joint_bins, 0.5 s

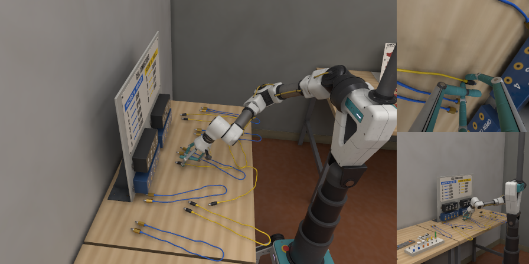R joints 41 46 -66 108 26 -78 75, 633 -247 8, 49 -12 -87, 84 -22 50, 32, tips 0 41 169, 12 7 199, -11 6 199. Torso joints 450. Base. Camera 672 849 1052, -7 -79 -61, -100 6 3

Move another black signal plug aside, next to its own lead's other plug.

128 128 128 128 128 128 128 53 128 128 128 113 120 120 143 121 120 128 128 128 128
